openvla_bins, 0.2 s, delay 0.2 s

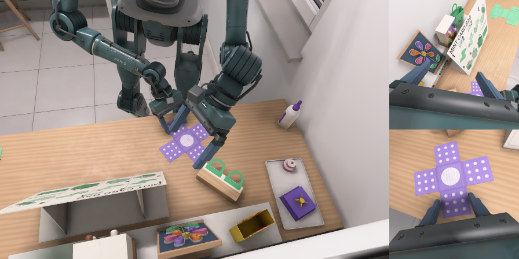R -69 -15 919, 29 79 54, -76 53 -37, 66. L -19 34 567, -53 75 41, -48 -65 59, 110. Base. Camera 812, 8 -49 -87

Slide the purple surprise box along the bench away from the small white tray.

108 121 129 127 134 138 147 126 119 162 136 127 129 188 128 128 128
